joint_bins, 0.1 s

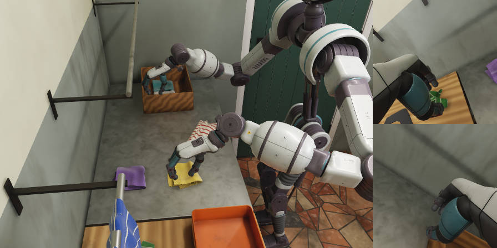R joints 29 27 -13 111 19 -82 21, 698 -262 1002, 13 0 -99, 99 -1 13, 41, tips 21 27 153, 30 88 154, 5 89 154. L joints 15 73 -12 124 34 -63 54, 604 445 1088, 24 5 -97, -95 -17 -25, 42, tips 21 -27 153, 30 -89 155, 6 -90 154. Torso joints 565. Base. Camera 663 1251 1913, -7 -79 -60, -100 10 -1

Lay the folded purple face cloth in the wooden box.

131 122 122 127 121 126 131 88 128 128 128 128 128 128 128 128 128 128 128 128 128 128 128 128 91 128 128 128 128 128 128 128 128 128 128 128 128 128
